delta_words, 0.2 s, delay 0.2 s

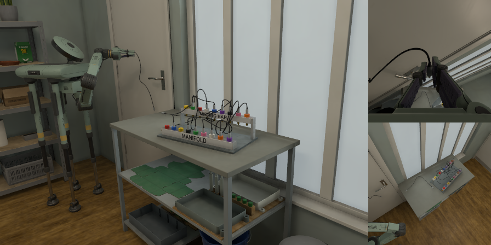R -396 107 2310, 100 5 4, 7 -82 -57, 11. Base. Camera 1313, -1 27 96, 100 4 0

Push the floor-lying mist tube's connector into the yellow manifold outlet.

R left 3 up 31 away 6 tipright 1 close 11 B500500500
